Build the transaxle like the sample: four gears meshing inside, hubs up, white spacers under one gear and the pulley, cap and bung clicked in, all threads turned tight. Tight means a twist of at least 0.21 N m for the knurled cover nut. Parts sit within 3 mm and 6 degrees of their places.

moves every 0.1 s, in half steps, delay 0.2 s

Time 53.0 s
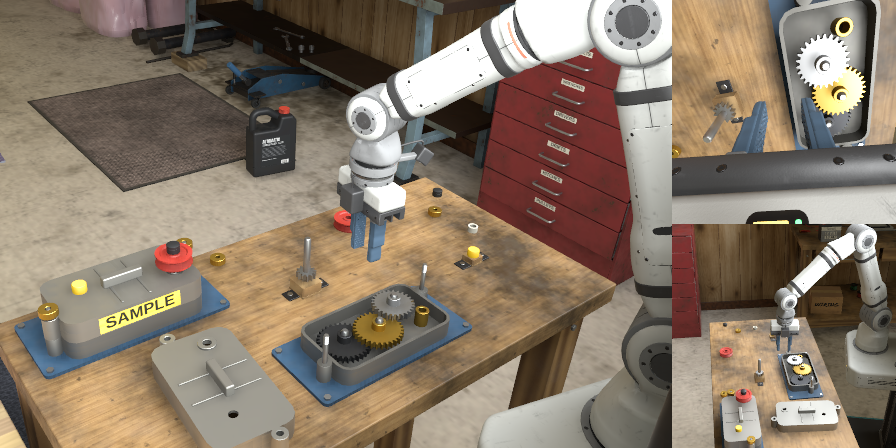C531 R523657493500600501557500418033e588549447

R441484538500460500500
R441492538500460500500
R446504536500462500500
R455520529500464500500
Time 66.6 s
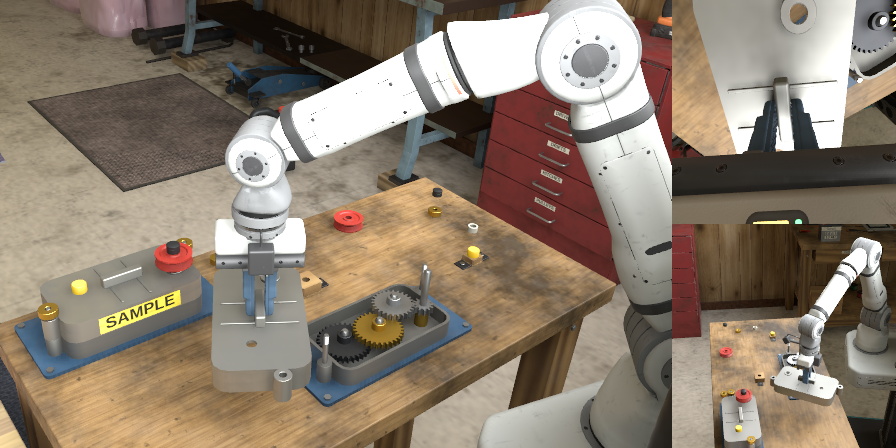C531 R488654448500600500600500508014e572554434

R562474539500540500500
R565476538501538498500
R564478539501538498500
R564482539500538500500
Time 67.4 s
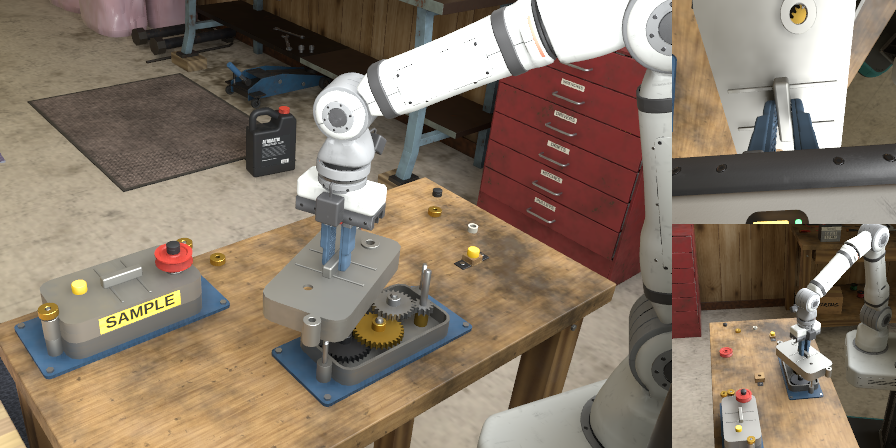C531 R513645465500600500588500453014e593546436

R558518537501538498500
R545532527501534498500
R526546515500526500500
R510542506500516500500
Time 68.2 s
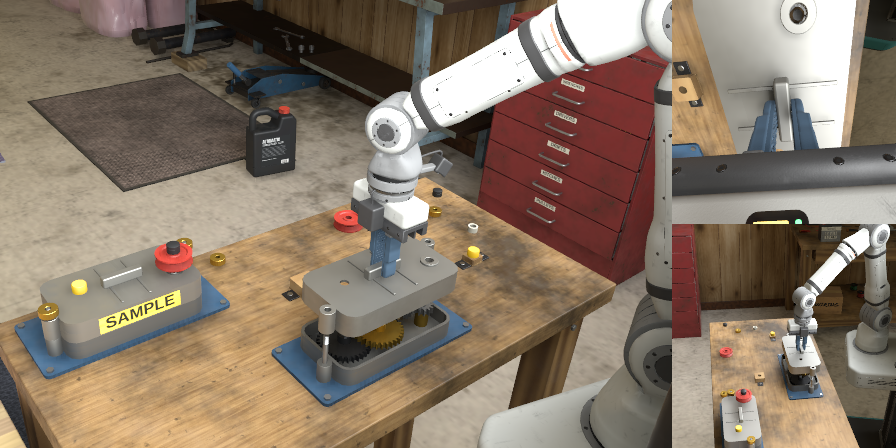C531 R529655475500600500562500421014e598545437

hold
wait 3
R503498499
R503500499500502500500
R500502500
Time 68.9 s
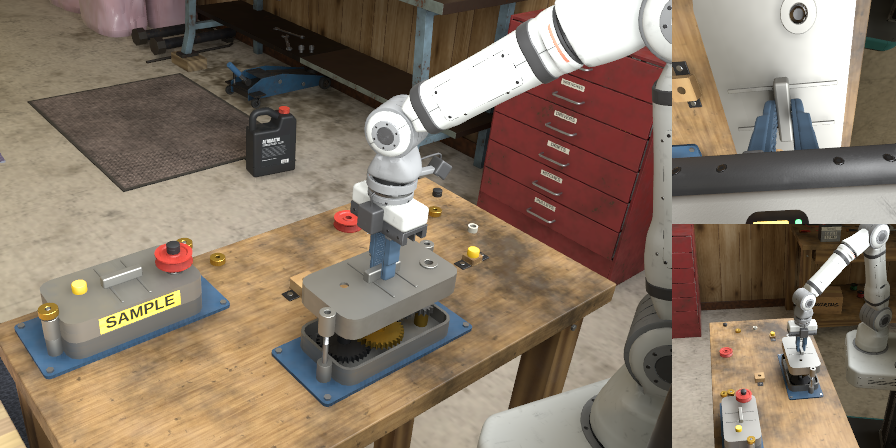C531 R529656475500600500562500421014e598545438

R500502500
R500502500
R501502498
R500502500
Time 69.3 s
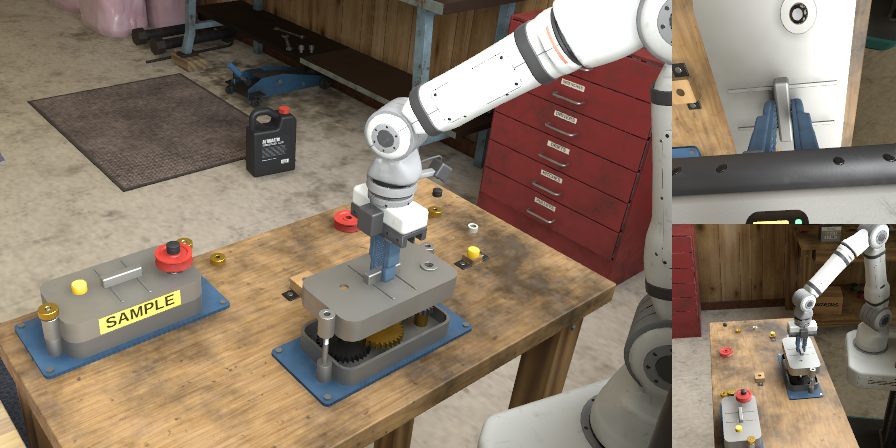C531 R529657475500600500561500421014e597545438

R500504500
R502504501
R503504499
R501504498
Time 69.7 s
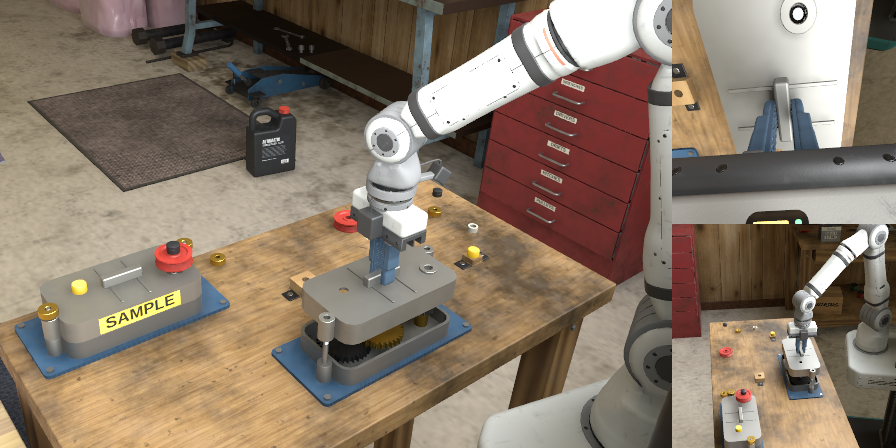C531 R529658475500600500561500421014e597545438

R500504500
R500504500
R500504500
R501506498
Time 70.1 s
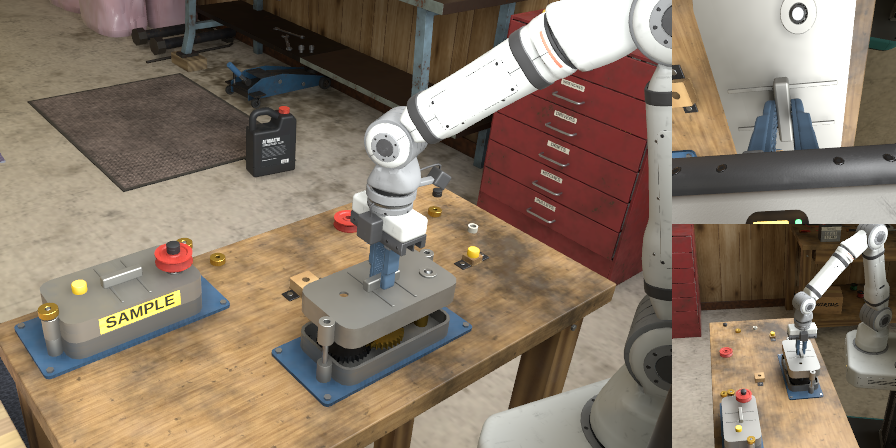C531 R529660475500600500561500421014e596546439

R500506500
R500506500
R500506500
R500506500
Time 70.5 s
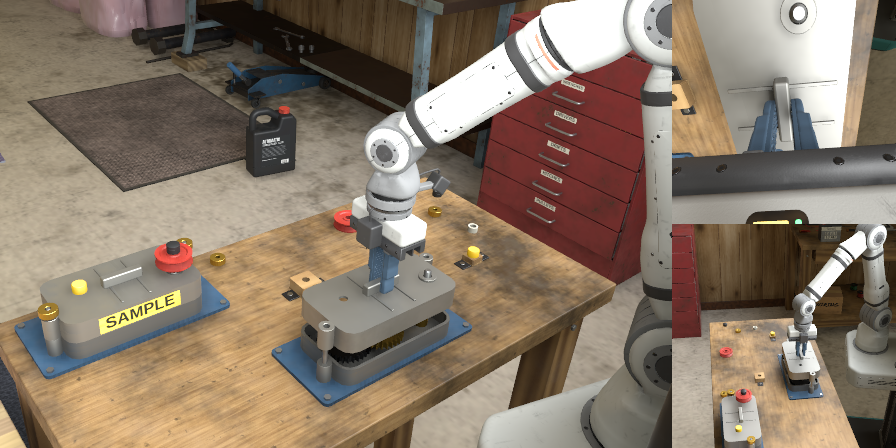C531 R529662475500600500561500421014e595546439

R500506500
R502506501
R501506498
R501506498
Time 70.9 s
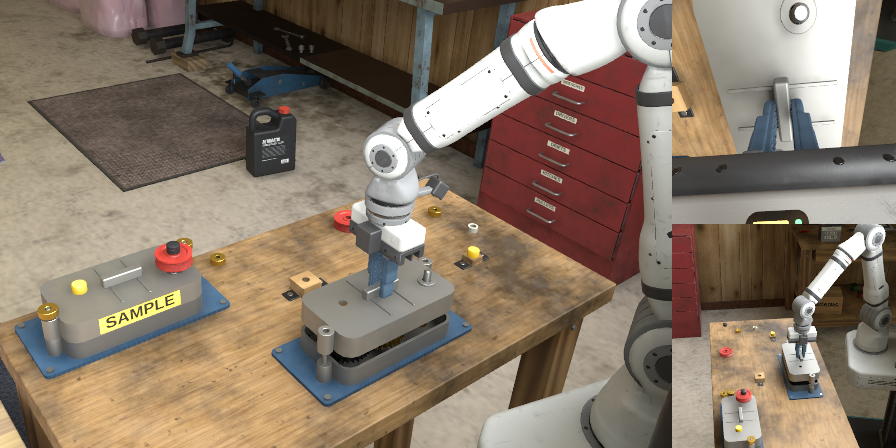C531 R529664475500600500561500421014e593546440

R500508500
R502508501
R502506501
R501506498
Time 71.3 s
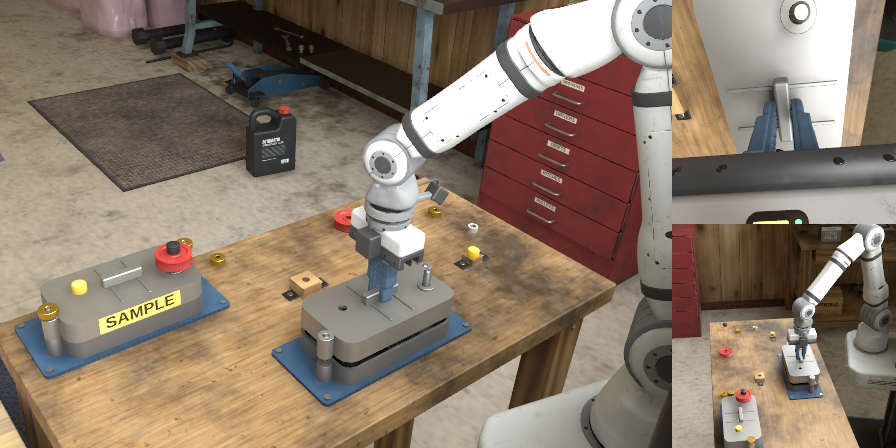C531 R529666475500600500561500421014e592547441

R501506498
R500506500
R500506500
R500502500
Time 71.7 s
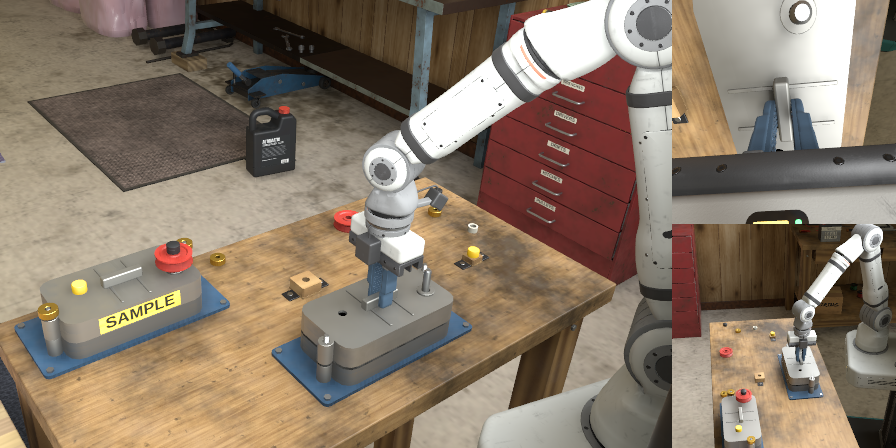C531 R530669475500600500561500421014e591547442

R500496500
hold
hold
hold
hold
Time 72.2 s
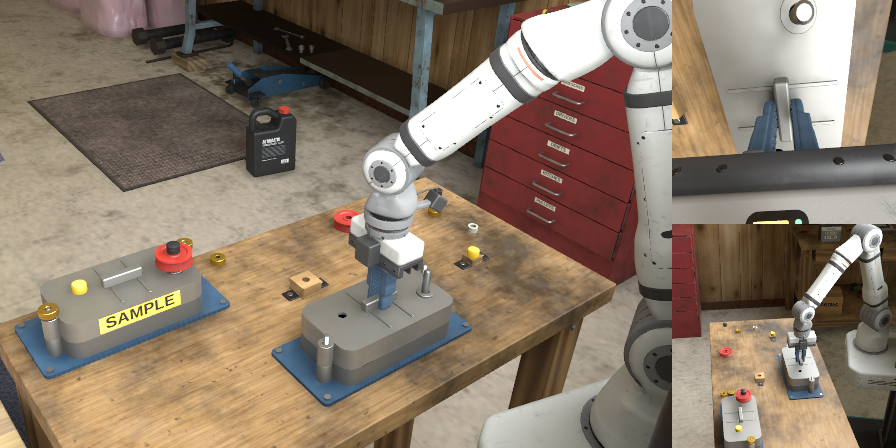C531 R529669475500600500561500421014e590547442

hold
R500500500500500500535
hold
hold
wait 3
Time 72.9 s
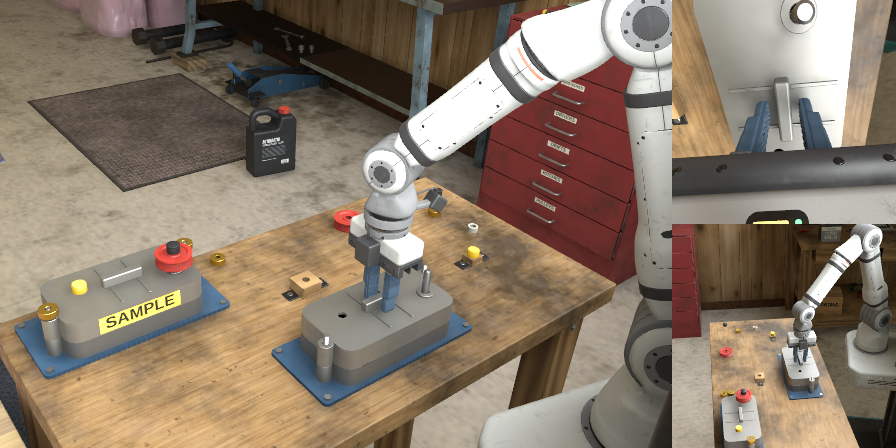C531 R529669475500600500561500421033e590547442

R501498498
R501484498
R501464503500498500500
R505442513500490500500
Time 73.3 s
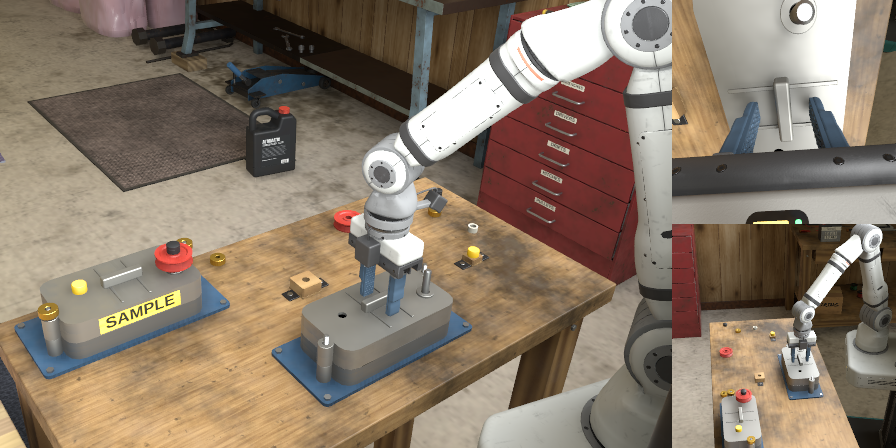C531 R529669475500600500561500421049e590547442

R511428526500480500500
R519438553500472500500
R528458579500470500500
R534486596500470500500
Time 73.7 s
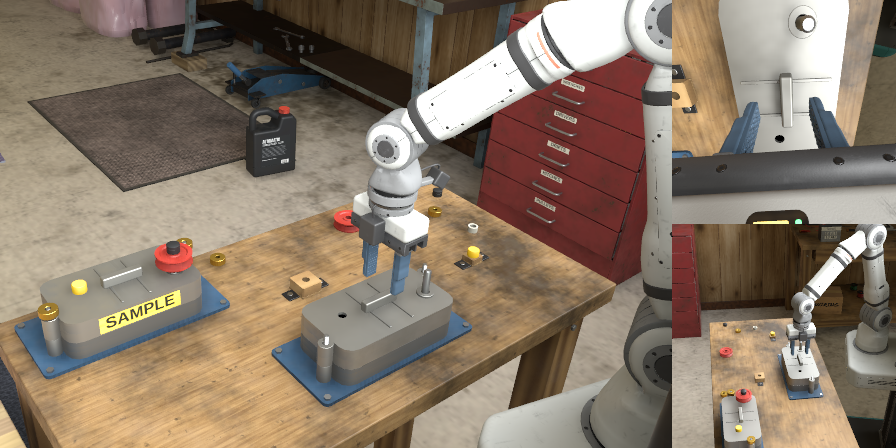C531 R530659478500600500567500425049e596545439

R536506602500468500500
R537520604501468498500
R536524606501468498500
R536524606502468501500
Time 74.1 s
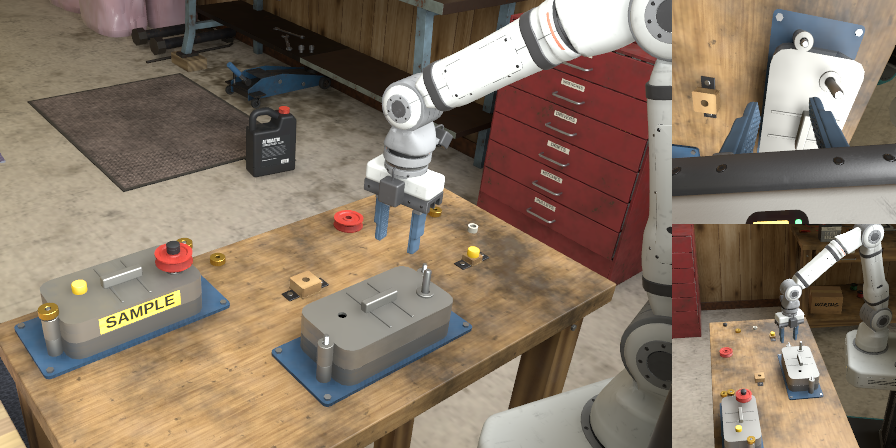C531 R537654496500600500581500442049e598546444

R537522604502468501500
R538522602501468498500
R537522604501468498500
R537522604500468500500
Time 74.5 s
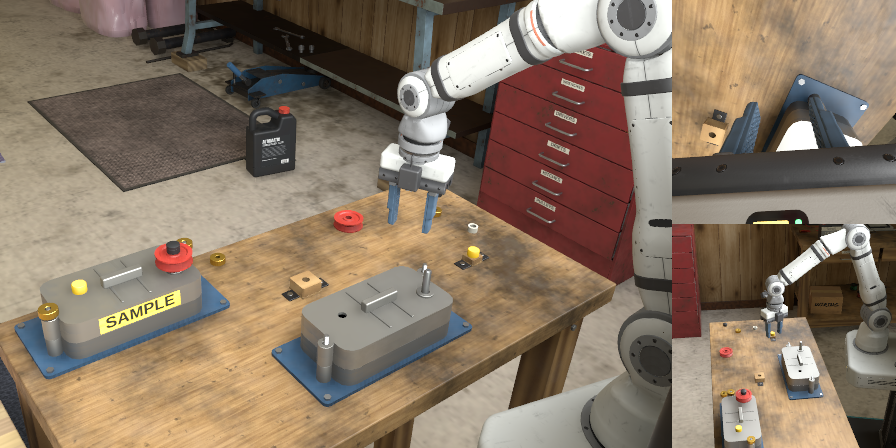C531 R544659518500600500592500462049e594550456

R537522604502468501500
R537522604502468501500
R535522603502468501500
R537524604500468500500
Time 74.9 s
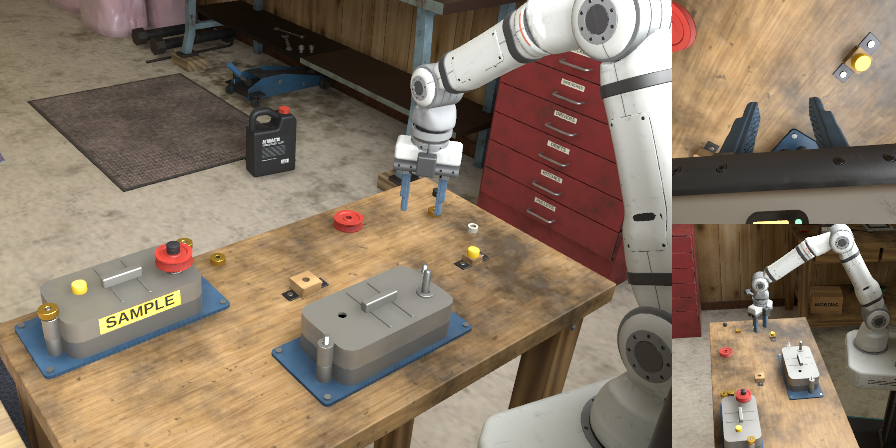C531 R552664539500600500599500484049e593556470

R535526603501468498500
R535532599503468499500
R530538588502470501500
R525542565502476501500
